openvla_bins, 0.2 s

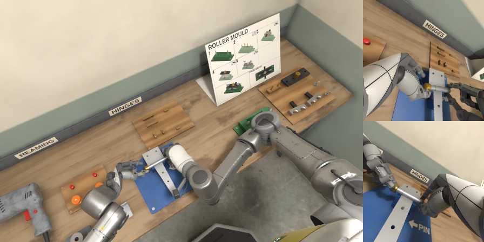R -57 145 925, -32 18 93, -45 -89 2, 3, tips 16 37 133, 18 64 135, 7 49 67, -11 46 60. L -152 180 909, 82 -10 56, 56 35 -75, 24, tips 14 -21 134, 17 -76 135, 7 -47 80, -11 -44 71. Camera 935, 2 -50 -86

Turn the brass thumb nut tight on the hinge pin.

128 128 128 128 128 128 0 128 128 128 128 128 128 128 128 128 128 128 128 127 131 134 128 128 128 27 128 128 128 128 128 128 128 128 128 128 128 128
